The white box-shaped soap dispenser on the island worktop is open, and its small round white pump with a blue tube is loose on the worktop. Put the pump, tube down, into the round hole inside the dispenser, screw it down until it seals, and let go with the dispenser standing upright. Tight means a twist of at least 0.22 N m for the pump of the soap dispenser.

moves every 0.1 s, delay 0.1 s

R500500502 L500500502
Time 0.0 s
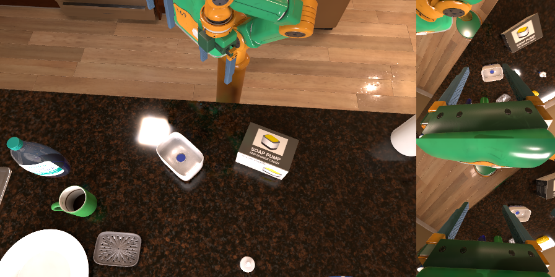C567 R466653406501600499565499424080e443618445 L502655365500600500565500424080e546621372

L500500500500499501500
L498500492498495504500
L496500477496489509500
L495500459495482515500e513512495
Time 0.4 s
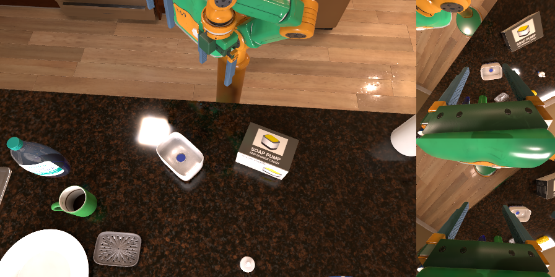C567 R466653406501600499565499424080e443618445 L501655360494600498570503429080e547622371

L499501439493475520500e518517494
L507504421490469523500e521523492
L519511407487464523500e522530489
L533521398486461520500e520536486
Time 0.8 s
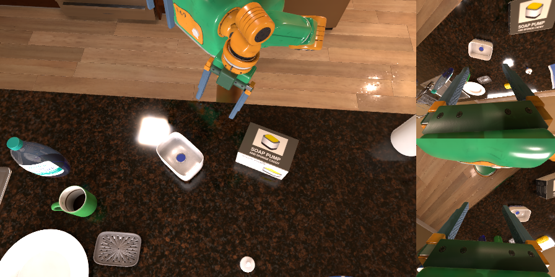C567 R466653406501600499565499424080e443619445 L504657329467592480590523462080e555632368

L546534395486461515500e516540485
L554548399485462508500
L555560410485467500500
L548566423484474493500e496544481
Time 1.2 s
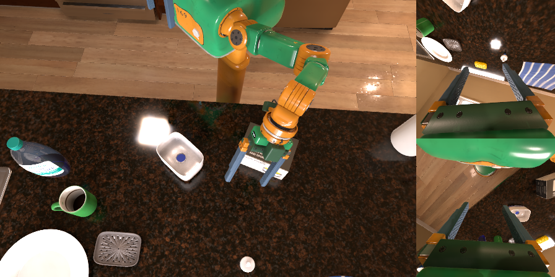C567 R467653406501600499565499424080e443618445 L524676287472581449593536505080e559649360

L536564437484482487500e490542483
L519556450484490484500e485537484
L505546461484497482500e481532486
L491533469485503482500e479524488
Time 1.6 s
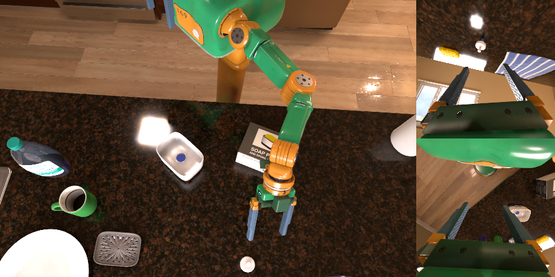C567 R466653406500600499565499424080e442618445 L534701264496572430597520515080e553665354

L481522476486507484500e480517491
L478512483488509486500e482513492
L480507490491508490500e486510494
L486503495494505494500e491506497
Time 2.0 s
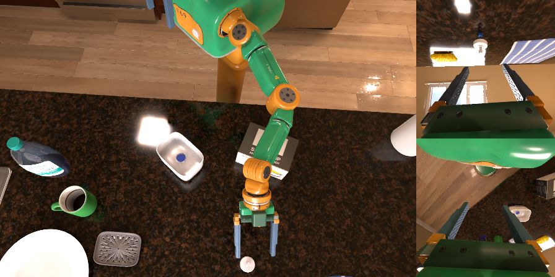C567 R466653406501600499565499424080e443618445 L527708255501560420600502503080e546670350

hold
hold
L500499502
hold
L500500501500501500460
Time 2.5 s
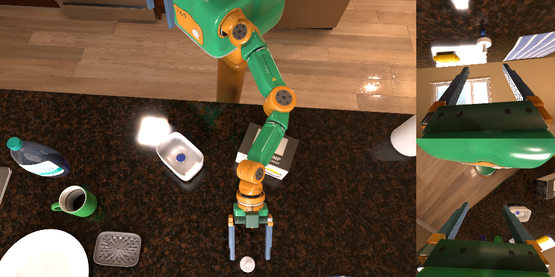C567 R467653406501600499565499424080e443618445 L525709254501558419600500502080e545671350

L500505499500501500460
L500512496499500500466
L500519493
L500522492
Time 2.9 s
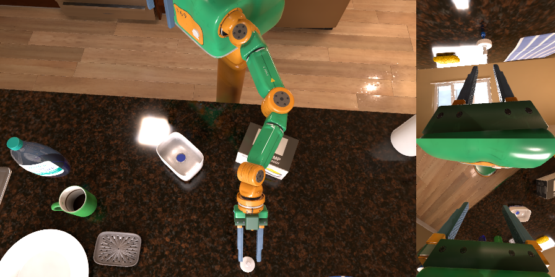C567 R466653406501600499565499424080e443618445 L525713252501558418600500501034e541674349

L500520495
L500516498
L501510501
L501504502
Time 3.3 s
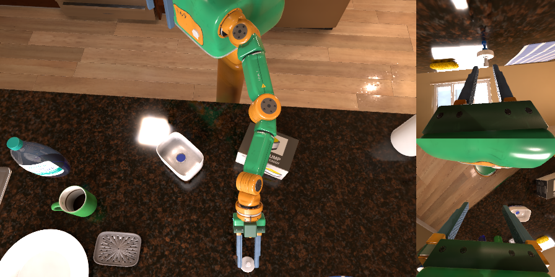C567 R466653406501600499565499424080e443618445 L525720249501558418600500501034e535677348

L501501503
hold
L499499503
hold
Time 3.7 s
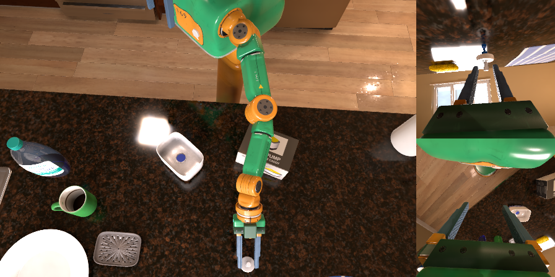C567 R466653406501600499565499424080e443618445 L525722249501558418600500501034e533677348

L500499503500500500466
hold
hold
hold
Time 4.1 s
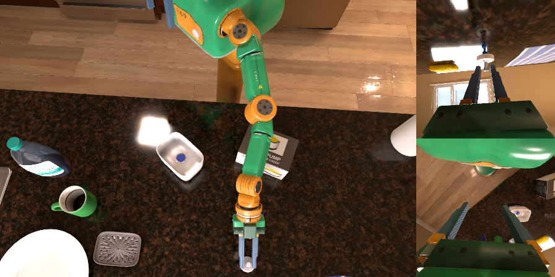C567 R466653406501600499565499424080e443618445 L525722249501558418600500501012e533677348

hold
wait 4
L497491507499499500500
L494483512499498500500
L490475521500495500500
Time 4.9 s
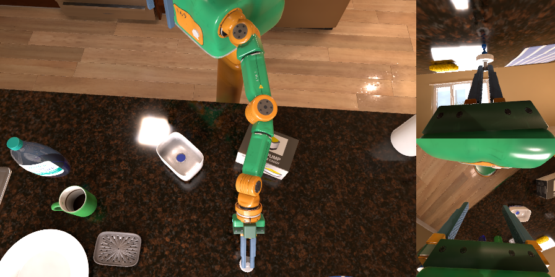C567 R466653406501600499565499424080e443618445 L524720250502557418600500502011e538676349

L485470528500493500500
L482467533500492500500
L480467536499491500500
L479470537500491500500
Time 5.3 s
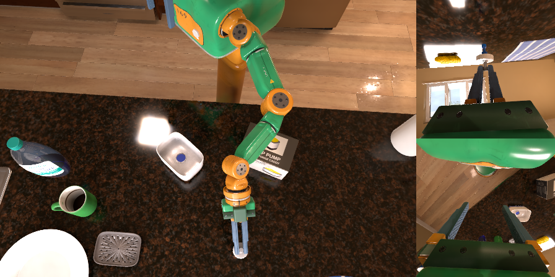C567 R466653406501600499565499424080e443618445 L518707262510557419599500512011e544671350

L478474538500490500500
L476481540500489501500
L475489542500489501500
L474495544500489500500e470505493
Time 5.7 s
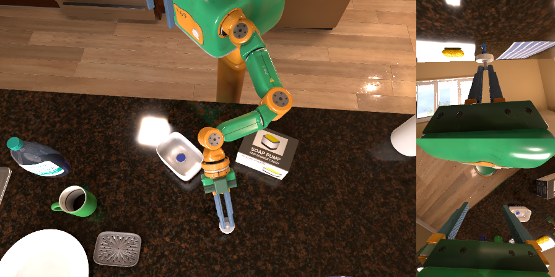C567 R466653406501600499565499424080e443618445 L508698278521557421597500526011e539672348

L474498545500488500500e466500493
L477498539500490500500e470493494
L480499532501493500500e473478494
L484499527501493500500e478467495
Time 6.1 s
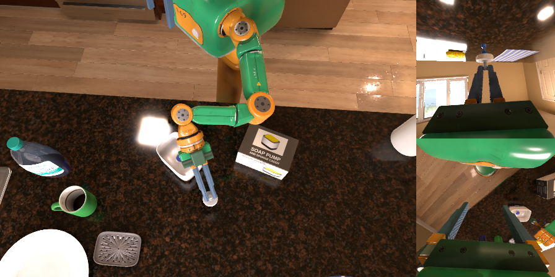C567 R466653406501600499565499424080e443618445 L498698294532557424592500539011e527669346

Re500499499 L484499531501492500500e471458499
L481498538501490500500e460457505
L478497544500488500500e452461512
L475496546500487500500e449469519
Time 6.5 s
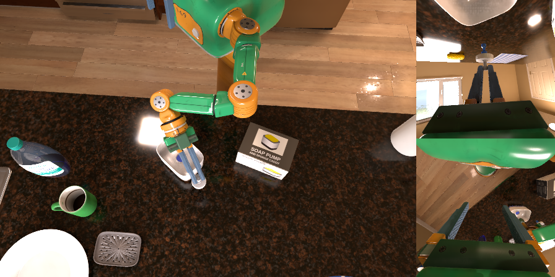C567 R467653406500600499565499424080e443618445 L490698308541557429587500550011e512653347

L475497546501487501500e451479523
L476498544501488501500e456487525
L481499536500491501500e465492523
L486500526500494501500e475496518
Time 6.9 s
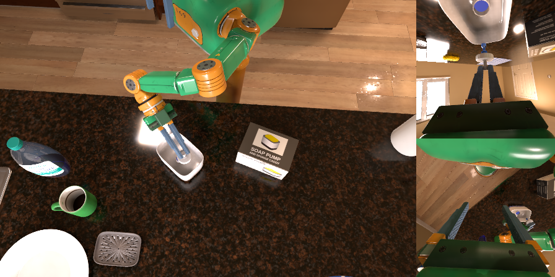C567 R466653406500600499565499424080e443618445 L479697326553557437577500564011e494646357

L492500516501496501500e486499511
Le494500505
hold
hold
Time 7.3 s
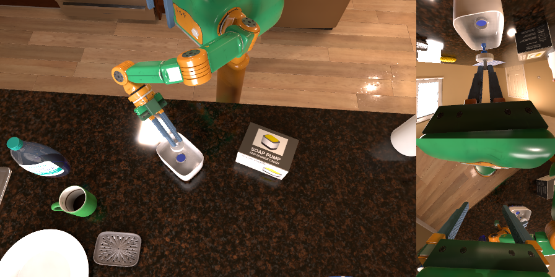C567 R466653406501600499565499424080e443618445 L476697332555558440574500567011e490646360

hold
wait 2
L501499503
hold
hold
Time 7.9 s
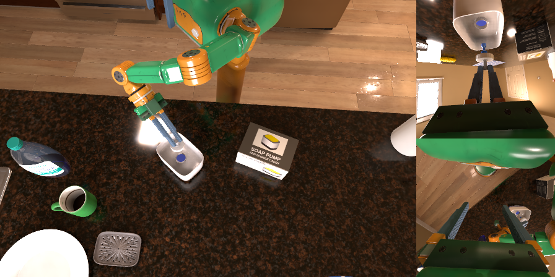C567 R466653406501600499565499424080e443618445 L476697332555558440574500567011e490645360

hold
L501509500e496502502
L502518499e494504503
L502525499
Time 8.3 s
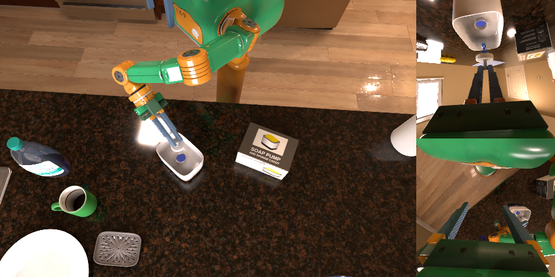C567 R466653406501600499565499424080e443618445 L477700331556557440574499567011e489646361

L501528500
L501528500
L501526500
L501522501
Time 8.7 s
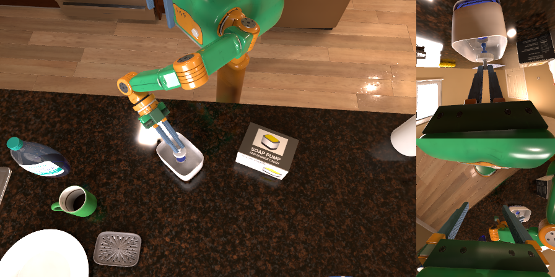C567 R466653406501600499565499424080e443618445 L477710331556557440574499568011e488651360

L500516501
L500510501
L500505502
L501502502
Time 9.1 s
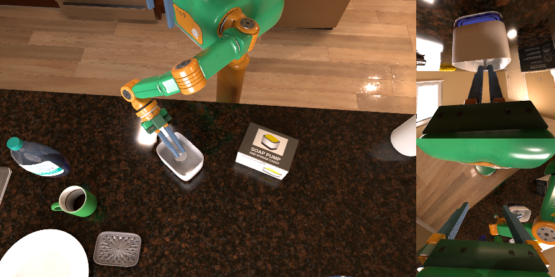C567 R466653406501600499565499424080e443618445 L477717331556557440574500568011e486656360

hold
hold
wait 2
L501500500
L501501500
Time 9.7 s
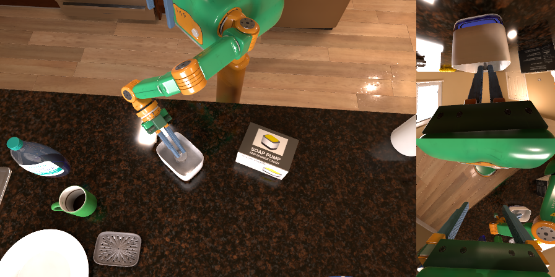C567 R466653406501600499565499424080e443618445 L477718331555558440574500568011e486656360

L501501500
L500501501500502500500
L500501501500505500500
L500501501500506500500
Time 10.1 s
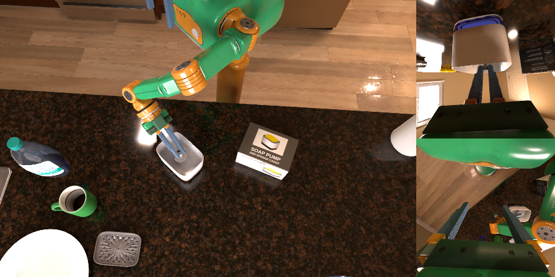C567 R466653406501600499565499424080e443618445 L477719330553558438576499565011e487656360

L501501501500506500500
L501501501500505500500
hold
hold
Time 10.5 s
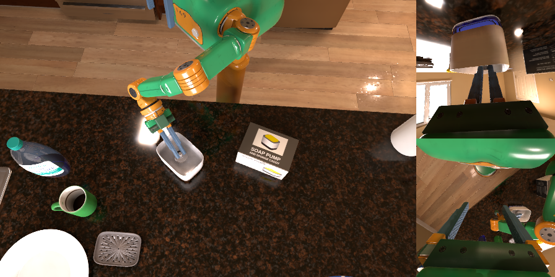C567 R466653406501600499565499424080e443618445 L477719330549558435580500560011e488655359

L500500502
L500501502
L500502502
L501502501500500500518
hold
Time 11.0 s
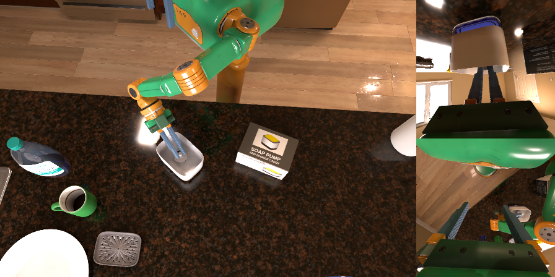C567 R466653406501600499565499424080e443618445 L477719330549557434580500560011e487656359

hold
hold
L500499502
L500500502504499503500
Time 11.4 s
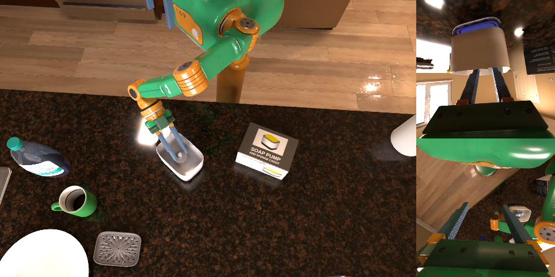C567 R466653406501600499565499424080e443618445 L477720330549558435580499560029e488656359

L500500502508498506500
L500501502511497509500
L500501502513497511500
L500502502514496512500
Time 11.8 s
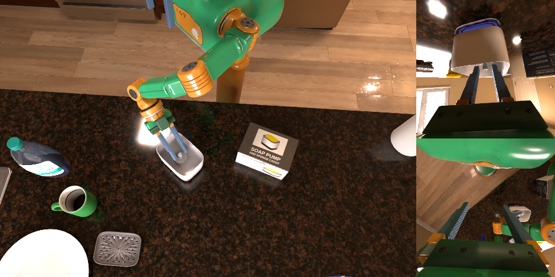C567 R466653406501600499565499424080e443618445 L477720331545570444578500562029e494652355

L500502503515496512507
L500502503514496512500
L501502502514496512500
L501503502514496512500
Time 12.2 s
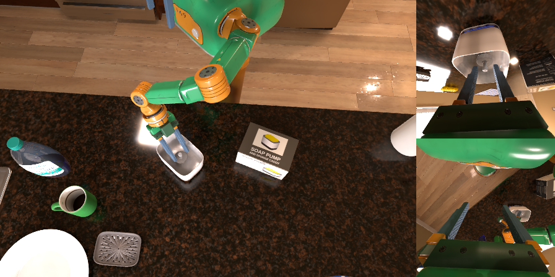C567 R466653406501600499565499424080e443618445 L476721331533587463575500566036e505650350

L500503502514496513514
L500503502513496513500
L500503502513496513500
L500503502512497513500
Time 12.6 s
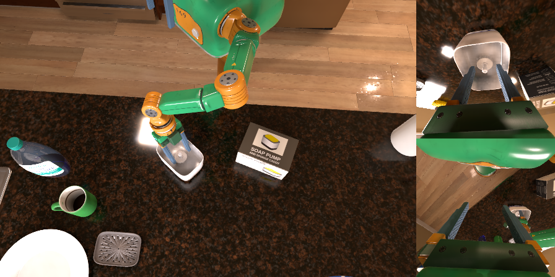C567 R466653406501600499565499424080e443618445 L476722331517597484571500571050e516652347

L500503502511497512500
L501503503509497509500
L500501502505498505500
L500500502502499503500
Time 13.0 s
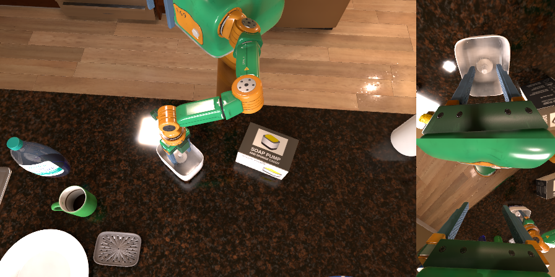C567 R467653406501600499565499424080e443618445 L476723331502600499568500574050e523654346

L500500502
hold
hold
L500503501
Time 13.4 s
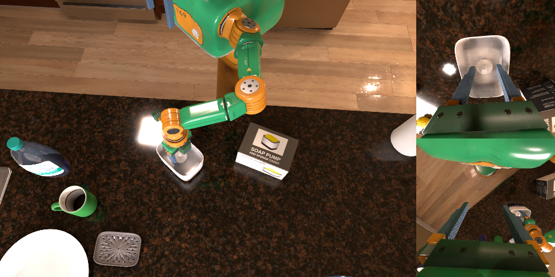C567 R466653406501600499565499424080e443618445 L476723331500600500567500574050e524654346

L499506500
L498507500
L499505501500500500500
hold
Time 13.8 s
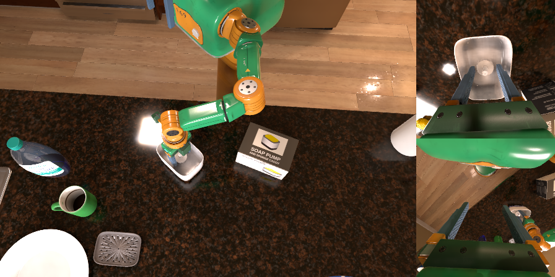C567 R466653406501600499565499424080e443618445 L475726331500600500567500574050e523655346

hold
hold
hold
L500500501500500500460
L500500501500500500460
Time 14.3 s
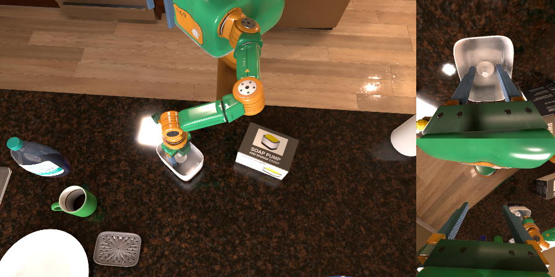C567 R466653406501600499565499424080e443618445 L475726331500600500567500574050e523656346

L500500502500500500460
L500499502500500500490
L500499502500500500490
L500499502500500500490
hold
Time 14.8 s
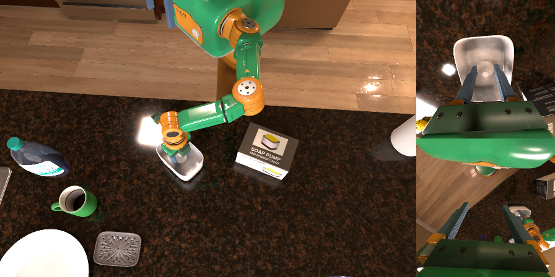C567 R466653406501600499565499424080e443618445 L475726331500600500567500574040e523656346

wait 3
L501500502
L501502502
L501503502500506499500
L500504502500517499500
L500504501500530499500
L501504502501541499500
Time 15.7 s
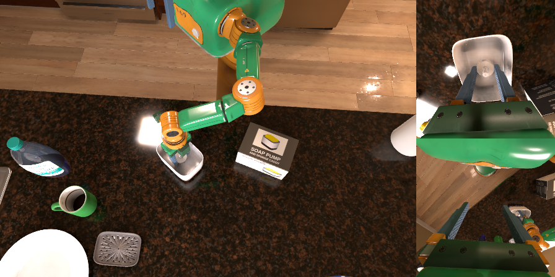C567 R467653406500600499565499424080e443618445 L475726331500600500578500563040e522656346

L501504502501548499500
L501504502501550498500
L501503502501551498500
L501503502500551498500
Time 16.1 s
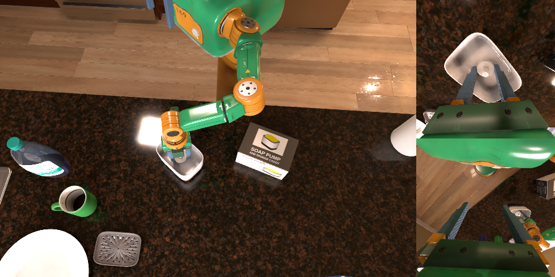C567 R466653406501600499565499424080e443618445 L475726331499600499600501499040e523657345

L501503502500550498500
L502504502500551497500
L502504502500551497500
L502503501500550497500
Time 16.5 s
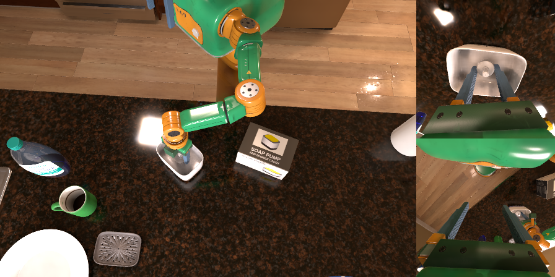C567 R466653406501600499565499424080e443618445 L475726331498600500575501434040e524658345

L502503501500540497500
L502503501499521498500
hold
hold
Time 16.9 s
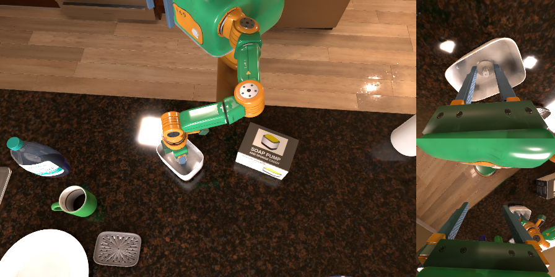C567 R466653406501600499565499424080e443618445 L475726331499600501538501408040e524659345

hold
L501501501499500499514
L501500500499500499510
L501499500498500498500
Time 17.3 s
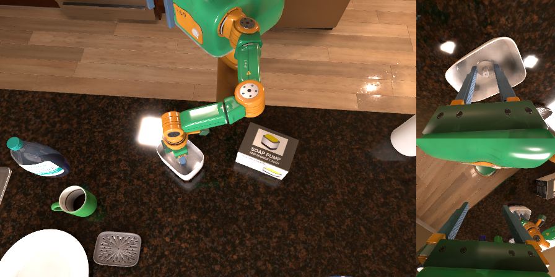C567 R466653406501600499565499424080e443618445 L475726331499600501538501408040e524659345

L501498501498497498500
L500499502498483498500
L500499502499468499500
L500499502499456500500
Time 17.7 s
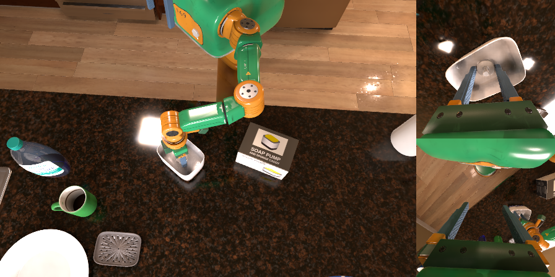C567 R466653406501600499565499424080e443618445 L475726331501600499552499415050e523658345

L501500501499450501500e497497500
L501500501499449501500
L500499502499448501500
L500499502500448501500
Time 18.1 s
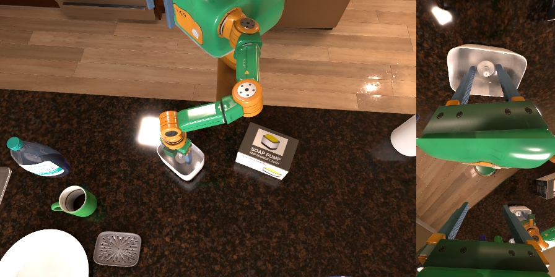C567 R466653406501600499565499424080e443618445 L475726331502600500595498470050e522657345

L500500502500447501500
L501500502499448501500
L500500502499448500500
L500499501499447501500e498498500
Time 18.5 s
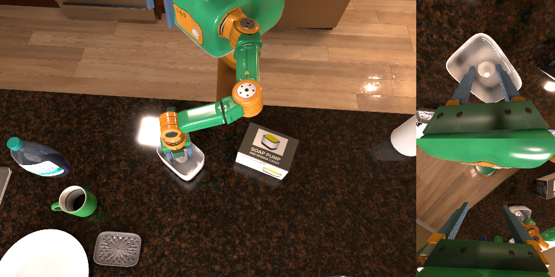C567 R466653406501600499565499424080e443618445 L475726331501600501590498544050e522658345

L500499501499447501500
L500499502499447501500
L500500502500448501500
L500500502500448501500
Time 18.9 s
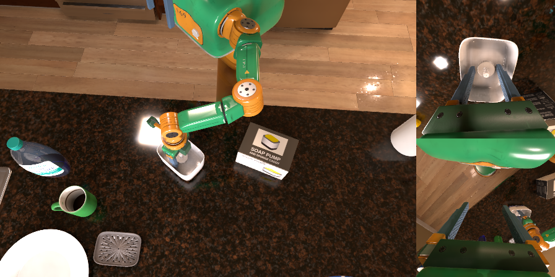C567 R466653406501600499565499424080e443618445 L475726331501600502535498594050e523657346

L500500501499447501500e502496501
L500499501499449501500
L500499502499449501500
L500500502499448500500
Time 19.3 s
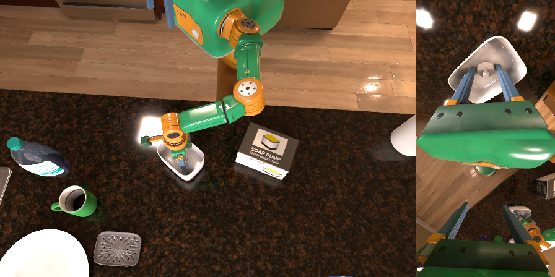C567 R466653406501600499565499424080e443618445 L475726331499600502460498592050e524656346

L500500501499448500500
L500500501499448501500
L501499501499448501500
L501499501499447501500e498497500
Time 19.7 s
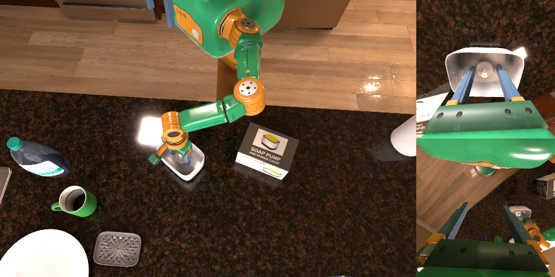C567 R466653406501600499565499424080e443618445 L475726331498600500408498539050e524656346

L500500502500448501500
L500500502499447501500
L501500502499447500500
L501499501499448500500
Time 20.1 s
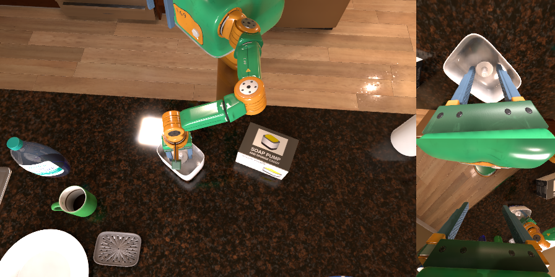C567 R466653406501600499565499424080e443618445 L475726331499600499406498465050e524655346

L500499501500451501500e497495501
L500499501500468501500
hold
hold
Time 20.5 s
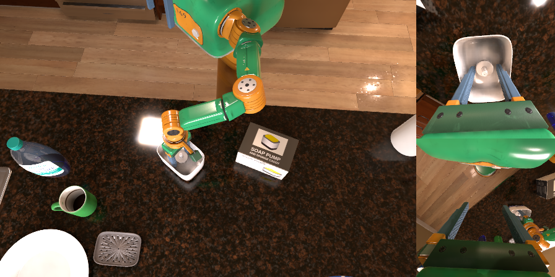C567 R466653406501600499565499424080e443618445 L475726331499600499439498420050e523654346

L500500502500500500460
L500500502500500500460
L500500501500500500460
L500500501500501500490
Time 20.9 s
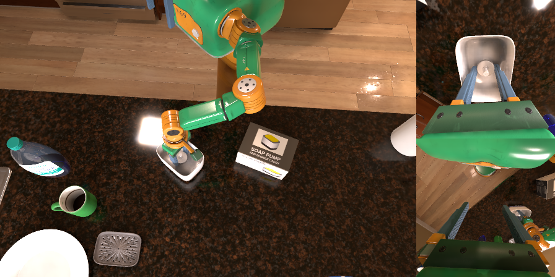C567 R466653406501600499565499424080e443618445 L475726331499600499440499420040e523654346

L500500502499501500490
L500500502499500500490
hold
hold
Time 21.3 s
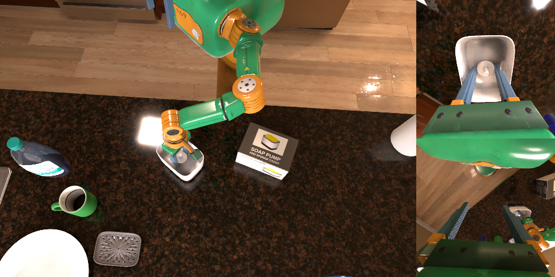C567 R466653406501600499565499424080e443618445 L475726331499600499439499420040e523654346

hold
hold
L500501501500506500500
L500504501500517500500
L500506501500530500500
